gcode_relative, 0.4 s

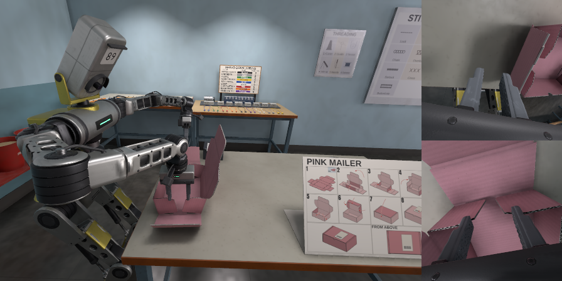R 429 -170 93, 1 7 -100, -100 -7 -1, 54. L 400 240 139, 3 -42 -91, 14 -90 42, 24. Base. Camera 533 -716 541, 0 92 -39, 100 1 4

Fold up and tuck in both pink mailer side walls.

T1 G91 G1 X0.0 Y0.0 Z0.0 A0.0 B0.0 C0.0 S54.6
T2 G91 G1 X0.2 Y-25.9 Z-72.9 A-9.6 B3.6 C5.7 S23.7
